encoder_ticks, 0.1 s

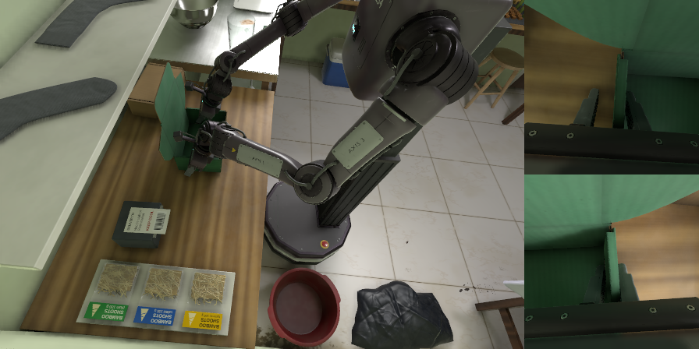R joints 38 22 -63 70 -36 -57 89, 575 -117 32, 43 -12 -90, 0 -99 13, 16. L joints 29 21 -51 71 -24 -57 70, 579 117 24, 45 6 -89, -1 -100 -7, 34. Torso joints 877. Base. Camera 395 626 824, -8 -53 -85, -100 -1 10
2485,2302,1332,2849,1643,1395,3057,16,2380,2284,1463,2861,1777,1400,2844,34,877,0,0,2048

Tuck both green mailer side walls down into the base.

2489,2291,1327,2824,1647,1392,3051,14,2387,2285,1415,2838,1833,1421,2837,34,876,0,0,2048
